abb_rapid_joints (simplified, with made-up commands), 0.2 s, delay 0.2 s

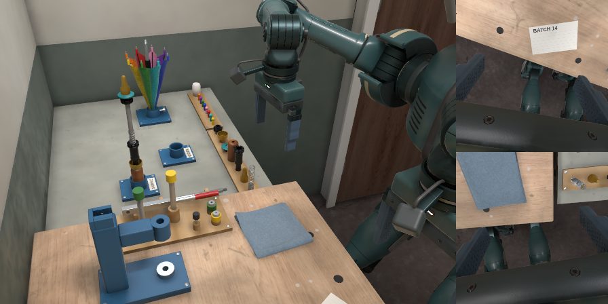R joints 116 46 -95 109 -69 97 -116, 406 -181 997, 0 0 -100, 0 -100 0, 110. L joints 126 46 -107 98 -64 97 -130, 443 224 1030, 0 0 -100, 0 -100 0, 110. Torso joints 287. Base. Camera 814 424 1440, -37 -74 -57, -90 44 1
T_ROB_R: MoveAbsJ [115.5,46.0,-94.5,109.0,-68.7,97.4,-116.3], v10, fine, tool0;
T_ROB_R: g_MoveTo 110.0;
T_ROB_L: MoveAbsJ [126.4,46.2,-106.6,98.1,-64.2,96.8,-130.2], v10, fine, tool0;
T_ROB_L: g_MoveTo 110.0;
Set_torso [287.4];
Set_base [0.0,0.0,0.0];

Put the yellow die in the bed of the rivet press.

T_ROB_R: MoveAbsJ [115.6,46.0,-94.5,109.2,-68.7,97.3,-116.1], v150, fine, tool0;
T_ROB_L: MoveAbsJ [126.4,46.4,-106.6,98.2,-64.2,96.9,-130.2], v60, fine, tool0;
Set_base [40.8,-25.8,7.5];
